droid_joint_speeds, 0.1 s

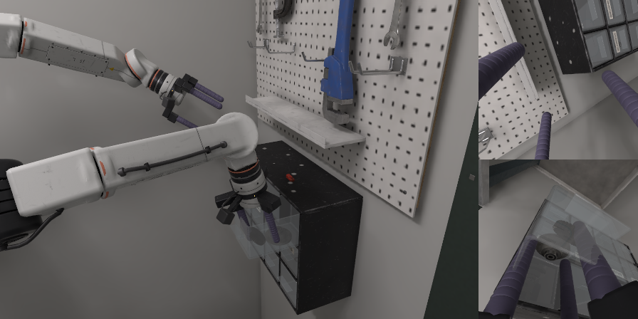R joints 104 7 58 32 93 87 -80, 879 -150 1096, 26 0 -97, -94 24 -25, 56. L joints 144 -12 -17 80 -105 41 3, 869 175 1292, 78 -33 -53, -53 11 -84, 116. Torso joints 805. Camera 622 -721 1553, 30 86 -41, 94 -35 -4

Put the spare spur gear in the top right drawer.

[-0.01, -0.01, 0.00, -0.02, 0.00, 0.01, -0.01, 0.53, -0.01, 0.00, 0.00, -0.01, -0.01, 0.00, 0.01, 0.00, -0.001]
